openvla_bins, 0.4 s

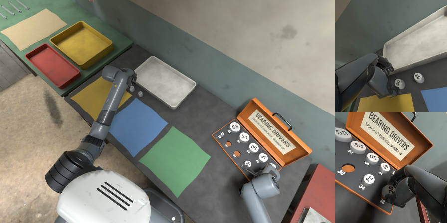R 435 299 898, 0 48 88, 83 -49 27, 26, tips 16 26 123, 25 69 124, 6 69 124, -14 42 56. L -216 -168 1130, 0 47 88, -36 82 -44, 48, tips 17 -14 124, 26 -79 125, 6 -79 125, -13 -40 67. Base. Camera 977, 0 -48 -88

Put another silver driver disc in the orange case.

127 130 130 128 128 128 30 128 128 128 128 128 128 128 128 128 128 128 128 128 128 128 128 128 128 128 128 128 128 128 128 128 128 128 128 128 128 128 128 128 128
